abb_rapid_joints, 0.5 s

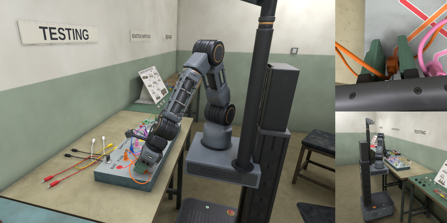R joints -63 20 123 -58 25 98, 319 360 70, 49 15 -86, 29 -96 -1, 21. Torso joints 434. Base. Camera 35 958 532, 27 -90 -34, -96 -29 2
MoveAbsJ [-63.1,19.9,123.4,-58.4,25.5,97.6], vmax, fine, tool0;
g_MoveTo 20.9;
Set_torso [433.9];
Set_base [0.0,0.0,0.0];

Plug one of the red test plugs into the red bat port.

MoveAbsJ [-66.7,17.0,127.9,-60.6,26.4,103.3], vmax, fine, tool0;
